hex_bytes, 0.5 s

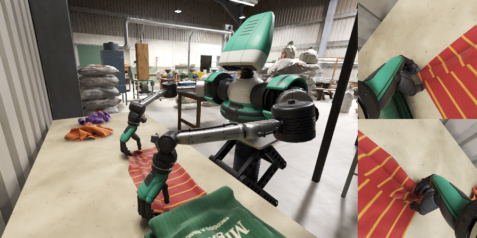R -223 420 812, 28 94 18, -80 33 -49, 38, tips 15 20 125, 21 73 126, 4 72 125, -13 71 122, -28 73 110. L -59 420 447, 31 94 15, 84 -34 41, 39, tips 15 -20 124, 21 -73 126, 4 -74 126, -13 -74 122, -28 -73 110. Base. Camera 1268, 0 29 96, 100 -1 0

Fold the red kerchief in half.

7FA7FB7ED80080080093B8038137FA7FF7F180080080080080281980080681F7FA8048067EA80080080092F8047EA80480380C7FE7FA80C7FD8008008008067E17FA800800800
